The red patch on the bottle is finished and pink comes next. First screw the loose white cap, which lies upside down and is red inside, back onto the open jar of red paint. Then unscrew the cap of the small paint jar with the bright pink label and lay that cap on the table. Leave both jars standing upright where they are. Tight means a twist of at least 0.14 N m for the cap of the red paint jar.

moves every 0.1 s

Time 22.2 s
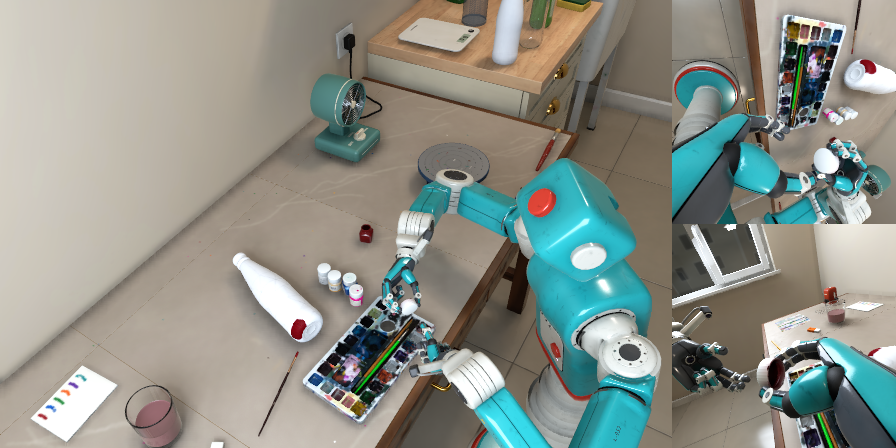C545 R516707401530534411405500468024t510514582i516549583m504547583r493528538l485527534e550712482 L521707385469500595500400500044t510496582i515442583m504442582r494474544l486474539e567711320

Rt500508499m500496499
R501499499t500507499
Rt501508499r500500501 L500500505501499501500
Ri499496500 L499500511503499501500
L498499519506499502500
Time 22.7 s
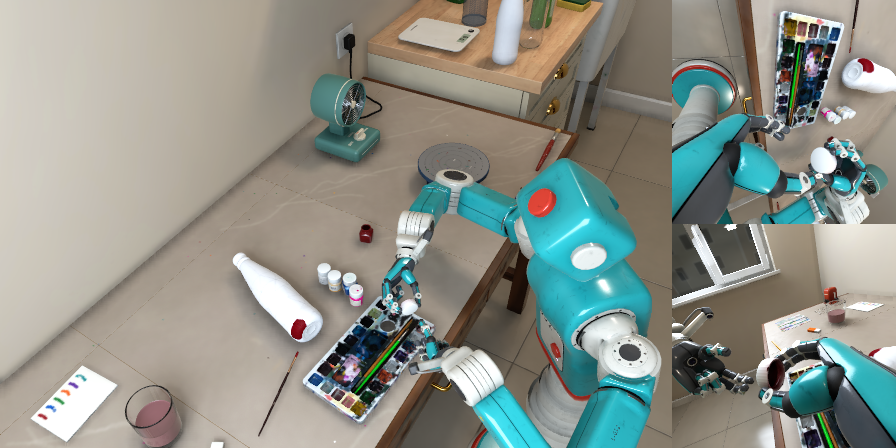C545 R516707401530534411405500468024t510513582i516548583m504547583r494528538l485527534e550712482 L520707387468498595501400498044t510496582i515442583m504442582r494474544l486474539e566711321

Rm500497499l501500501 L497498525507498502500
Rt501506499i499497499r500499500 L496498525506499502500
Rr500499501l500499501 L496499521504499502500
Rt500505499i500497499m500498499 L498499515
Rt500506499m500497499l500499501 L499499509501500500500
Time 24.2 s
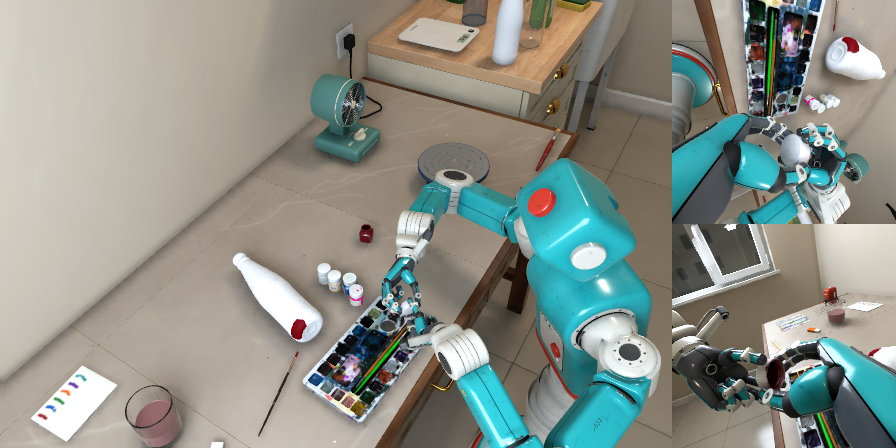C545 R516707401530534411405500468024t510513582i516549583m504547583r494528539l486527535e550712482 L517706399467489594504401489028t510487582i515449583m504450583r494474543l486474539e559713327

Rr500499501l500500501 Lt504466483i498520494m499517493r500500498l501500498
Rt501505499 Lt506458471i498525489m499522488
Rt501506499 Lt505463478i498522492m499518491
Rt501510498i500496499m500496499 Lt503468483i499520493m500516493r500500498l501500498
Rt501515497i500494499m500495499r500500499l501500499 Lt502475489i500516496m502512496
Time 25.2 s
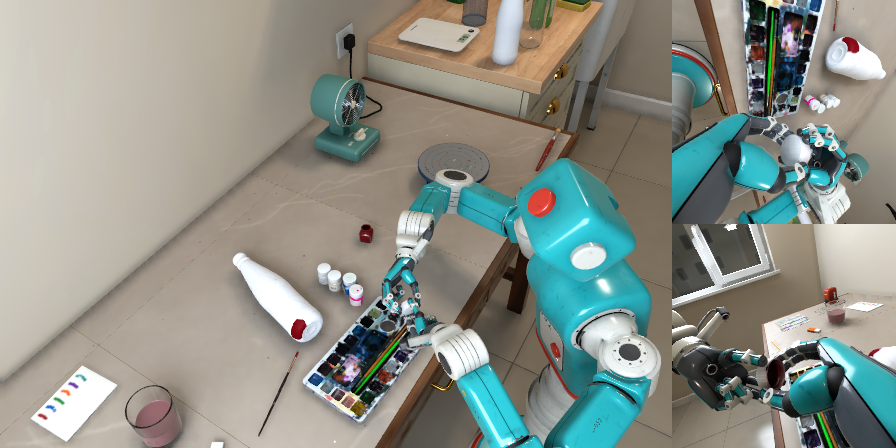C545 R516707401530534411405499468024t509514582i516548583m504547583r494527538l486527534e550712482 L517706399467489594504401489024t510486582i516451583m504452583r494474538l486474535e559713327

Rt501497500i500503500m500503500l500500501 Lt500496499r500499501l500499501
Rt501496500i500505500m500505500 Lt500493499i499504499m500503499
Rt501490500i500510500m500511500r500500501l500499501 Lt501487497i499507499m500506498
Ri500508500r500499503l500499502 Lt502481495i499510498m500508497r499499499l500499500
Rt500494500i500505500 Lt503480494i499511498m500509498l500499499
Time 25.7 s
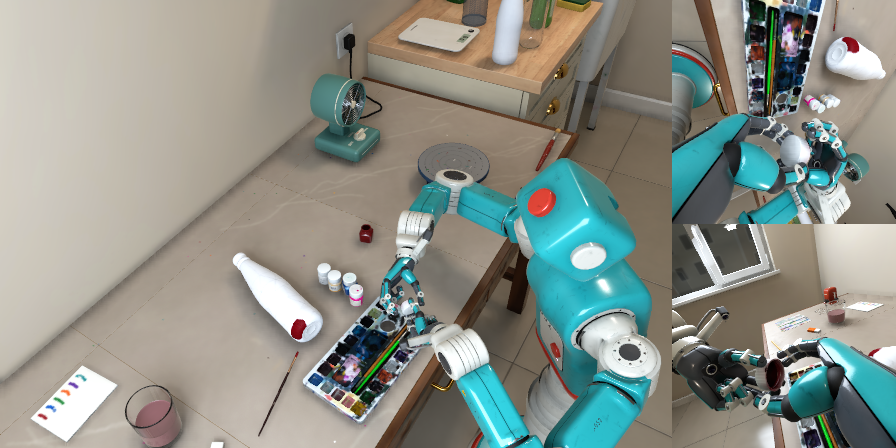C545 R516707401530534411405500468042t510505582i516558583m504556583r494527540l486526536e550712482 L517706399467489594504401489024t509486582i516451583m504452582r494472539l486473535e559713327

Rr500500503l501500503 Li498510498m500508498
Rr500500502 Lt503484496i498509498m499507498r500500499l500500499
Lt502488497i498507498m499505498r500500499l500500499
Rl500500501 Lt501491498i499506499m500504499
Lt501493498i499504499m501502499
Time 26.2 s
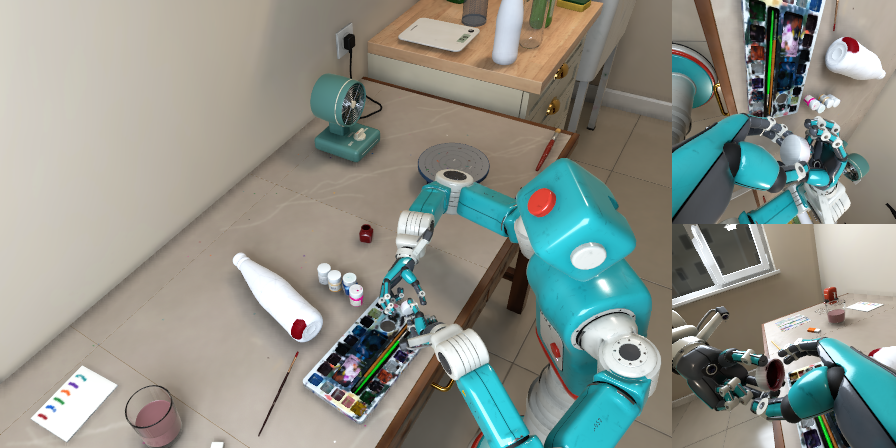C545 R516707401530534411405500468046t510503582i516559583m504559583r494526543l486526539e550712482 L517706399467489594504401489024t511486582i515451583m504452582r493472537l486473534e559713327

R500498505 Lt500494499m501502500r500500501l500500501
R498495512 Lt500492498i499505499
R495493523502500501500 Lt501486497i499508499m500505499
R493492534504498503500 L501500500t502480494i499511498m499509497
R494496546511493508500 L502502503498505505500t502479494r500500499l501500499
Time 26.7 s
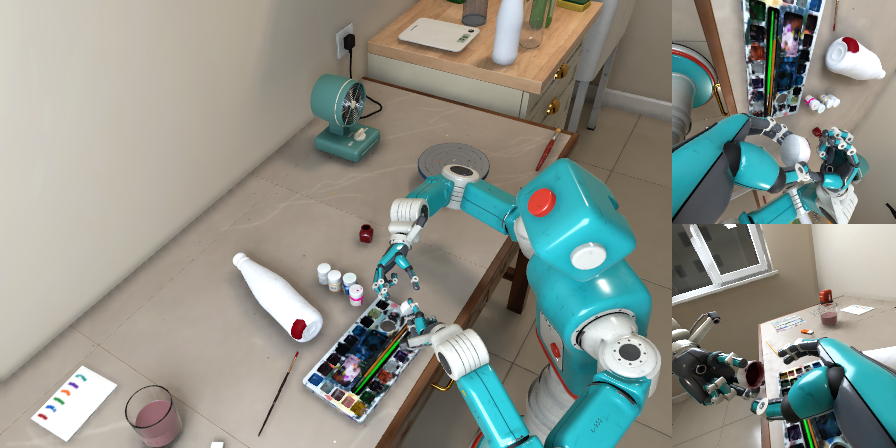C545 R513705411530537412405499468046t510503582i516559583m504559583r494526543l486526539e554711485 L517706399467489594504401489024t510485582i515451583m504452583r493472538l485472535e559713327

R497502556518488513500 L502505507494511512500t502482495
R500508562523485518500 L503508512490520521500t501485496i499509498m500507498l500500499
R501512565526483521500 L504511517487527528500t501489497i499507498m501505498
R501514566528482521500 L504512520485531531500t501492498i499506499m501503499
R502514565529482521500 L504512520484532532500t501494499i499505499m501502499
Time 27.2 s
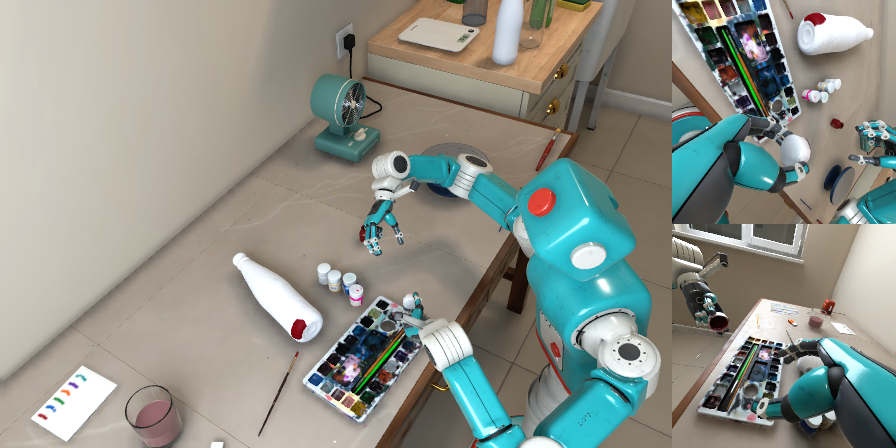C545 R511710444530576443420488441046t510503582i516559583m504559583r494526543l486526539e560708489 L519711407507503600540408500024t510486582i515451583m504452582r493472537l485473534e554714333

R502514565530482522500 L505512520485532533500t501492498r500500501l501501501
R502515565530482521500 L506512521485532533500t501487497i499507499m500505499
R500517561527483519500 L506512522485532533500t501483495i499509498m500507498
R497519556524485517500 L507511522484532533500t501480494i499511498m499509498r500500499l500499499
R490521543517490512500 L507511522484532533500t501483495i499510498m499507498e490487526
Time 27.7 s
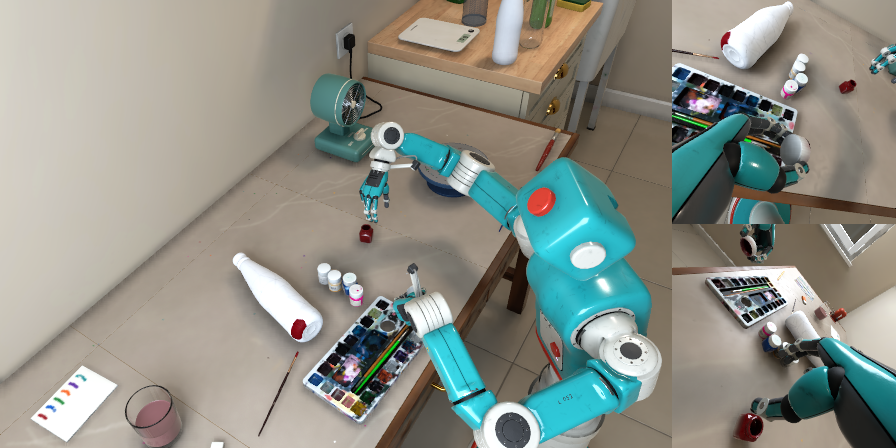C545 R508719478506599491446496416046t510503582i516559583m504559583r494526543l486526539e561707489 L522719418546549575582444486024t510485582i515451583m504452582r493472538l486473535e547712346

R484522529510495507500 L508511522485532533500t501488497i500508498m500505498r500499499
R485518515 L508512522485532533500t501490498i500507499m500504499
R491511506 L509512522485532533500t501491498i500506499m500503499
R497505501 L510512522485532533500t501492498i499505499l500500501
R501501499501500500500 L511513522485532533500m500503499r500501501e498488527
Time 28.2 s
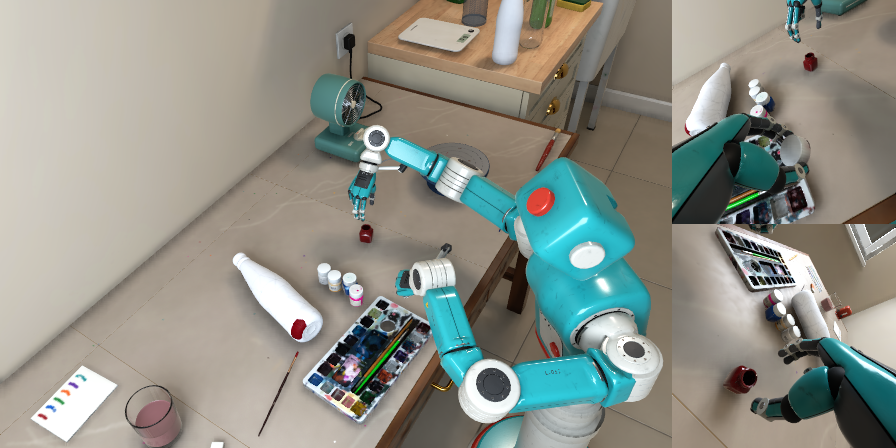C545 R502727487500600499450499413046t510503582i516559583m504559583r494526543l486526539e554708486 L525727429534590527583486445024t510486582i516451583m504452583r493471537l486472534e543706359

Re498497499 L511515520486530530500l500501501e500481523
L509518517487526527500t502488498i499506499m500504499e502483520
L507525511491517518500t502483496i499509498m500507498
L504532505496509509500t502480494i499511497m500508497r500499499l500500499
L502530501t502482495i499511498m500508498
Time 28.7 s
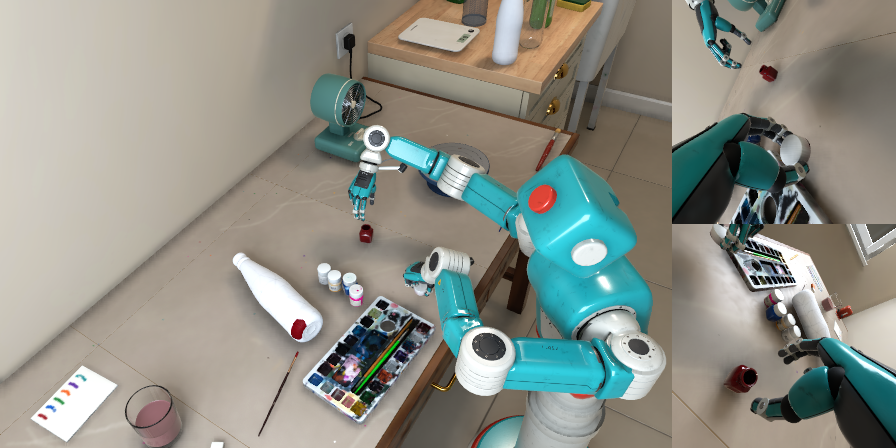C545 R502727487500600500450500413046t510503582i516559583m504559583r494526543l486526539e555707486 L527739437501600500558500419024t510485582i515451583m504452582r493472538l485473535e543703368

L501523499500501501500t501484496i499509498m500506498l500499499
L502515499t501486497i499508499m500505499e500516501
L502509499t501489497i500507499m500504499e500515501
Lt501492498i500505499m500502499e500509501
Lt500494499i500504499m500501500r500501501l501501501
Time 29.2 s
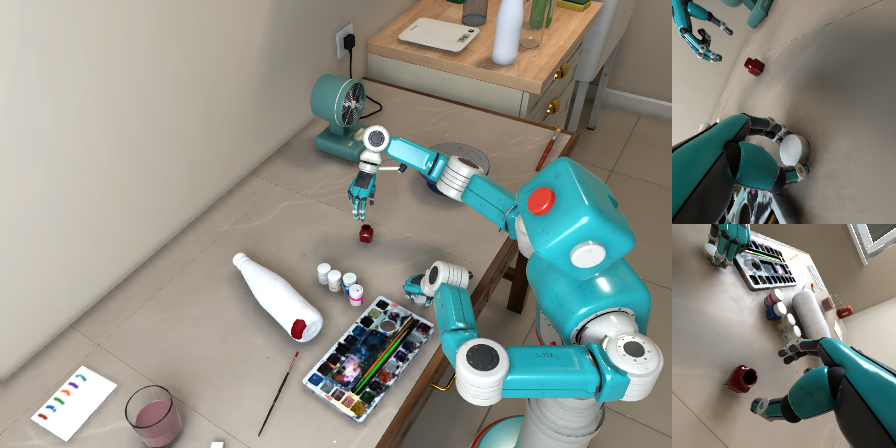C545 R502727487500600500450500413046t510503582i516559583m504559583r494526543l486526539e555707486 L527747437500600500557500418024t510486582i516451583m504452582r493471537l485472534e543709368

Ll501501502
Lt501489498i499506499m500504499r500501502
Lt501483495i499509498m500507498r500500501
Lt502481494i499510498m500508498r500500499l500499499
Lt501482495m500507498
R502499498 Lt501484495
Lt501485496i499509498m500505498r500499499
Lt501488497i499507499m500504499
Lt501490498i499506499m500503499
Lt501491498
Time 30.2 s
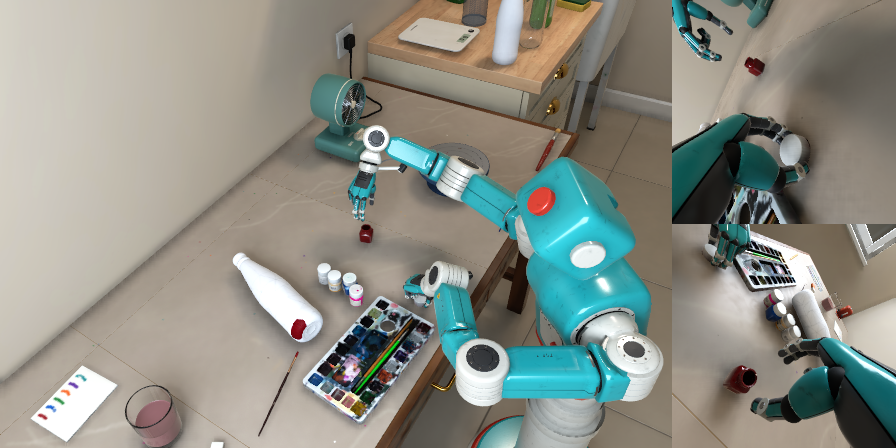C545 R502726487500600500450500413046t510503582i516559583m504559583r494526543l486526539e555707486 L527747437500600500557500418025t510486582i516451583m504452583r494471537l486472534e543709368

Lt500494499i500504500m500502500
Lt500499500i500501500m500501500
Lt500501500i500498500m500498500
Lt500503500i500496500m500496500
Lt500508500i500492500m500492500r500500501l500500501
Lt500510500i500493500m500493500r500500502l500501502
Lt500510500i500496500m500494500r500501503
Lt500504500r500502504l500501503
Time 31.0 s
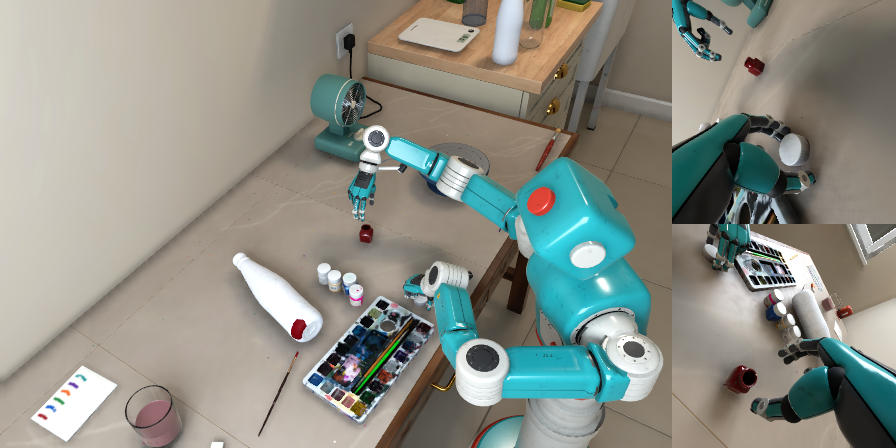C545 R502726487500600500450500413046t510503582i516559583m504559583r494526543l486526539e555707486 L527747437500600500557500418042t510496582i516443583m504444582r494472539l486473536e543709368

Lt499500500
Lt500498500m500498500r500501503l500501503
hold
hold
L501496499t500501500i500499500
L501490499t500501500
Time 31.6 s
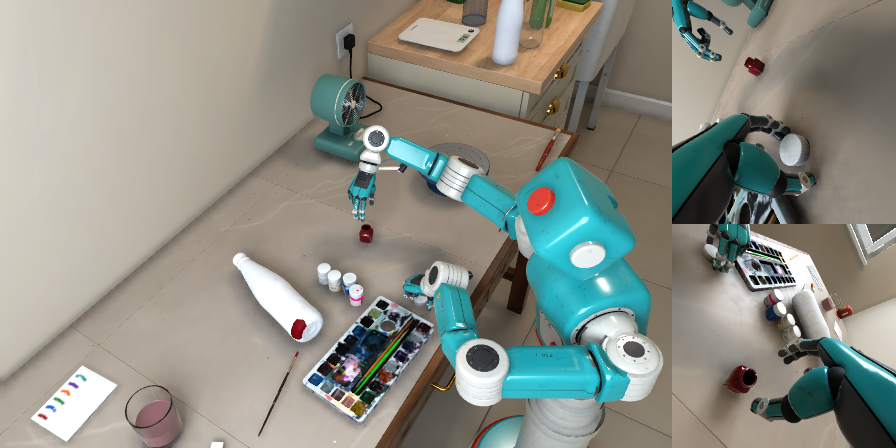C545 R502727487500600500450500413046t510503582i516559583m504559583r494526543l486526539e555707486 L527747437500600500557500418043t510496582i516443583m504442582r494474543l486474539e543709368

L501479499
L502469499
L502460499e501475503
Re496501498 L502455499e504463503
L501460499e506464503
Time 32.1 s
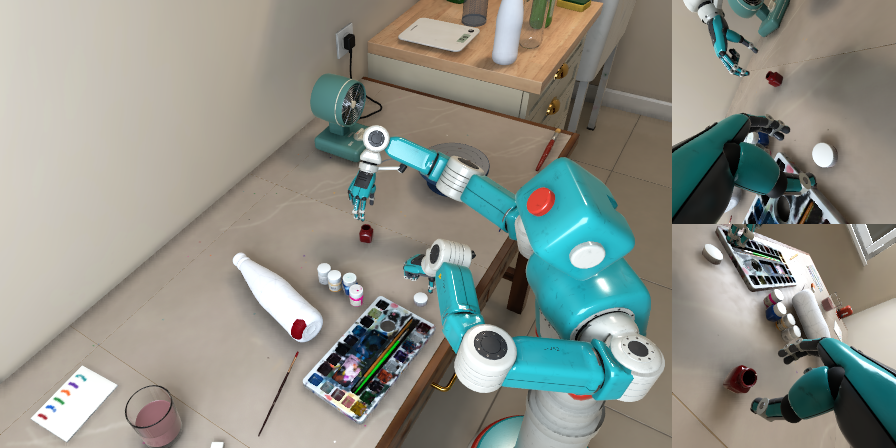C545 R502726487500600500450500413046t510503582i516559583m504559583r494526543l486526539e554707486 L527730437500600500557500418045t510496582i516442583m504442582r494474543l486474539e544697368

L502471499e506474502
L502485499e503489502
L501495499e501497502
R502500498
hold
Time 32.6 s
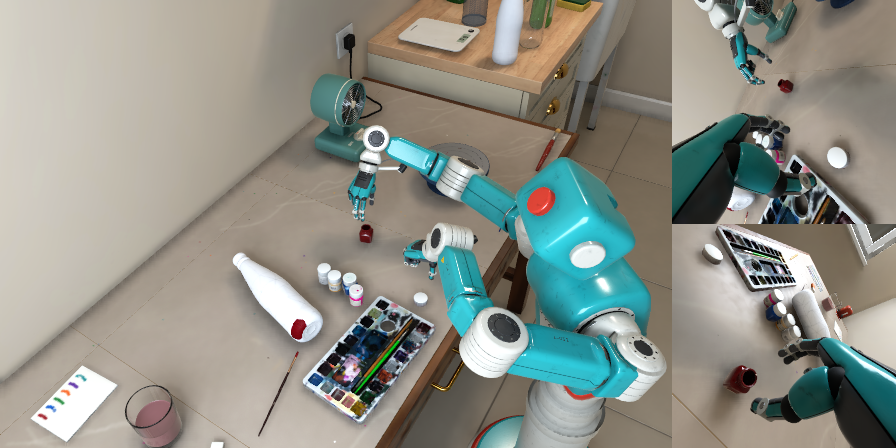C545 R502727487500600500450500413046t510503582i516559583m504559583r494526543l486526539e555707486 L527722437500600500557500418045t510496582i516442583m504442582r494474543l486474539e545690368

hold
Lt500501500i500499500r500500501
Lt500505500i499495500m500497500r500501509l501501504
Lt500509500i499491500m499492501r499495525l501500517
Lt500510499i498490499m499490500r497471535l498484530
Lt500507499m499491500r498460528l495464527
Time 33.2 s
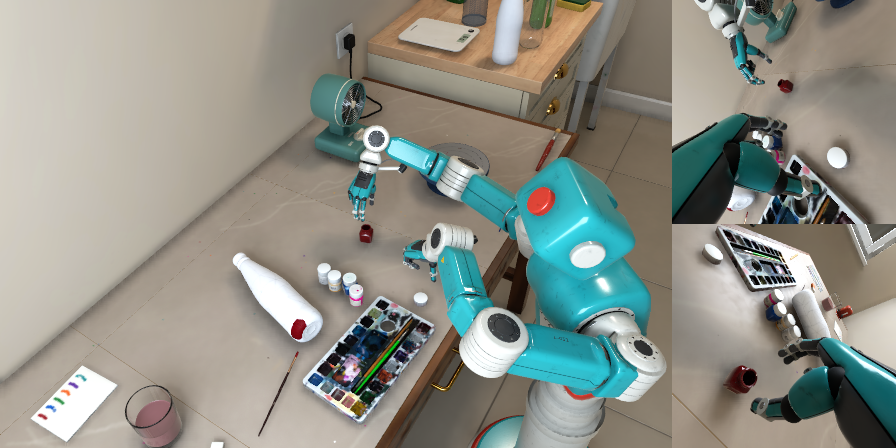C545 R502727487500600500450500413046t510503582i516559583m504559583r494526543l486526539e555707486 L527722437500600500557500418057t510503582i515434583m504437583r493474560l487476550e545690368

Lr499465513l495462514
Lm499498500r500479501l497472500
Lr500490499l500487496
Ll500493497
L503500499502500498500
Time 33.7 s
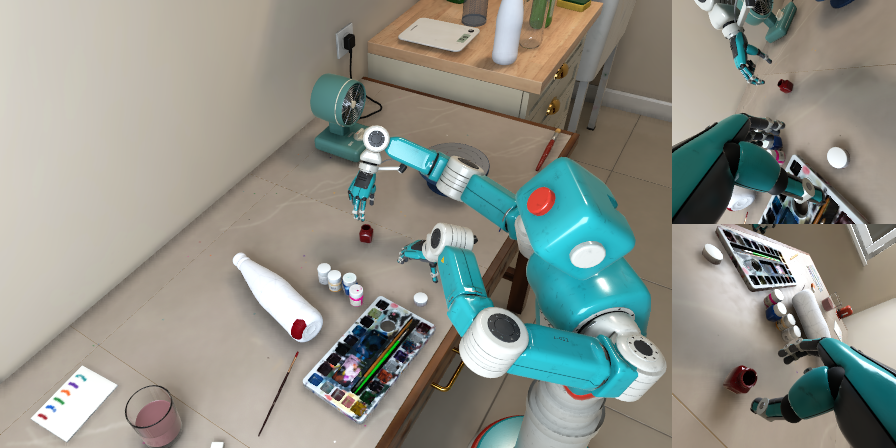C545 R502727487500600500450500413046t510503582i516559583m504559583r494526543l486526539e555707486 L527722437500600500557500418063t510508581i514432582m502430583r491430581l482433569e545690368

L505502500507502493500
L508505500515504487500e495516487
L510505499524504481500e495520478
L511502497531501476500e496528472
L509497493538497472500e499535467
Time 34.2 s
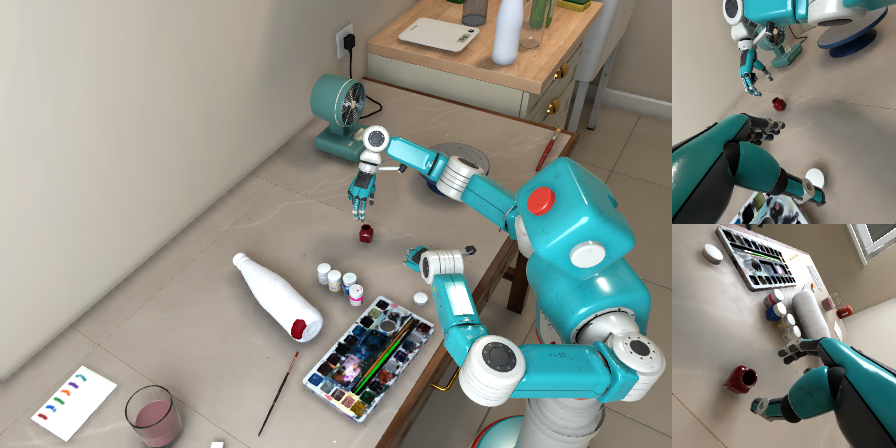C545 R502727487500600500450500413046t510503582i516559583m504559583r494526543l486526539e555707486 L531724438526591532555513418063t510508581i514432582m502430583r491430580l482432568e544698359

L503493487542492470500e504539464
L494492479543485470500e510540463
L486494471541478470500e516541464
L479499464536473472500
L477506461530471474500e523533472
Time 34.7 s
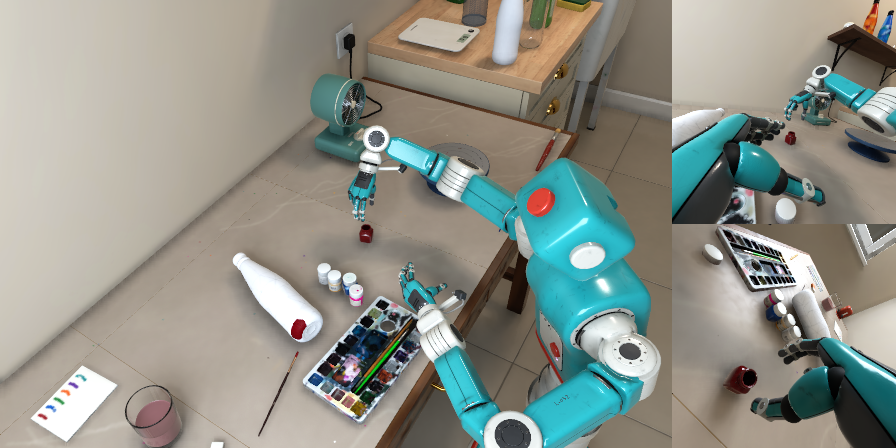C545 R502727487500600500450500413046t510503582i516559583m504559583r494526543l486526539e555707486 L526720427535524591587527459063t510508581i514432582m502430583r491430580l482432568e551718339

L479511461523472478500e523526477
L484514466515476483500e520519483
L490512474509482488500e514512489
L495506486505490493500e507507495
L499501495
